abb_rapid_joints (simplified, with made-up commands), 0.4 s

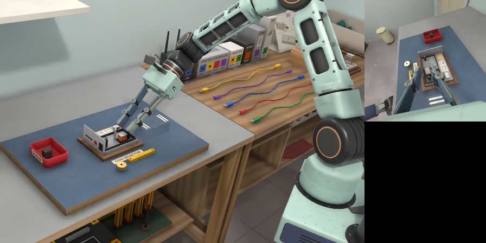R joints 37 39 23 101 45 50 59, 576 17 99, 26 68 -68, 94 -35 1, 27. Torso joints 286. Camera 83 977 757, 29 -81 -50, -90 -41 15
MoveAbsJ [37.4,39.1,22.7,101.0,44.5,50.3,59.0], v10, fine, tool0;
g_MoveTo 27.4;
Set_torso [286.0];

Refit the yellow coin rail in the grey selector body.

MoveAbsJ [40.0,32.2,22.5,113.3,45.2,46.6,54.5], v200, fine, tool0;
g_MoveTo 28.4;
